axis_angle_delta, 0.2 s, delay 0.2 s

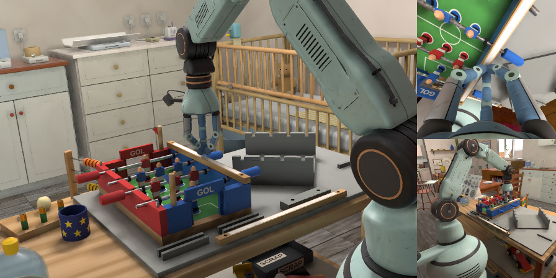R 47 -529 124, 0 0 -100, -99 -10 0, 0, tips 0 -9 147, 7 4 148, -7 4 148. Base. Camera 519 505 489, -41 -87 -29, -89 44 -7

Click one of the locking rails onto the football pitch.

position: 0.0 0.0 -1.2; gripper: 0.0; thumb: 0.0 0.6 -0.2; index: -0.8 -0.4 -0.4; middle: 0.8 -0.5 -0.4
base: 0.0 0.0 0.0
